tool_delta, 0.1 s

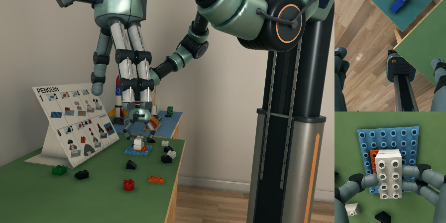R -102 310 1143, 0 100 -1, -99 0 11, 26, tips 0 -23 128, 12 20 130, -12 20 129. L -73 34 389, 0 100 0, -53 0 85, 126, tips 0 75 145, 12 -74 147, -12 -74 147. Base. Camera 349, 1 15 99, 100 -6 0

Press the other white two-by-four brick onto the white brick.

R500500512500500500485t500514494i500489496m500489497 L500501500500500500500 B500500500
